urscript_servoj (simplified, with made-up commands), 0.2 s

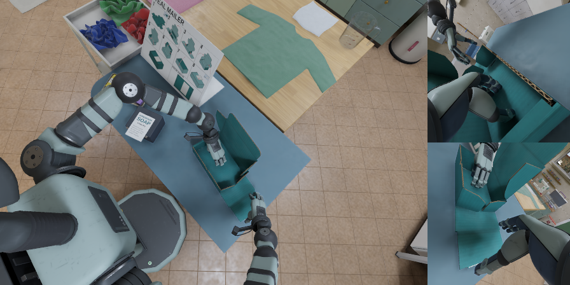R joints 134 38 2 107 -10 -12 -63, 492 -254 918, -7 10 -99, 79 62 1, 81, tips 13 -12 102, 17 89 104, 4 92 104, -11 92 101. L joints 104 11 41 78 7 -33 -98, 513 -2 875, 1 0 -100, 11 99 0, 49, tips 12 -8 104, 17 -69 105, 4 -71 105, -11 -70 102. Torso joints 746. Base. Camera 309 -179 1814, 25 23 -94, 79 -61 6
right: servoj([2.3452, 0.6679, 0.0351, 1.8722, -0.1741, -0.2035, -1.1024])
right: rq_move(0)
right: set_thumb([0.013, -0.012, 0.102])
right: set_index([0.017, 0.089, 0.104])
right: set_middle([0.004, 0.092, 0.104])
right: set_ring([-0.011, 0.092, 0.101])
left: servoj([1.8236, 0.1978, 0.7231, 1.3608, 0.1198, -0.5814, -1.7055])
left: rq_move(100)
left: set_thumb([0.012, -0.008, 0.104])
left: set_index([0.017, -0.069, 0.105])
left: set_middle([0.004, -0.071, 0.105])
left: set_ring([-0.011, -0.070, 0.102])
set_torso([0.746])
set_base([0.000, 0.000, 0.0000])

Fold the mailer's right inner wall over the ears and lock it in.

right: servoj([2.3268, 0.6577, 0.0043, 1.8084, -0.2253, -0.3208, -1.2492])
right: set_thumb([0.013, -0.013, 0.102])
right: set_index([0.018, 0.092, 0.102])
right: set_ring([-0.010, 0.092, 0.101])
left: servoj([1.8086, 0.1846, 0.7085, 1.3521, 0.1320, -0.5799, -1.7097])
left: rq_move(106)
left: set_thumb([0.013, -0.009, 0.104])
left: set_index([0.018, -0.070, 0.106])
left: set_middle([0.004, -0.068, 0.106])
left: set_ring([-0.010, -0.070, 0.102])
set_torso([0.745])
set_base([0.000, 0.000, 0.0001])
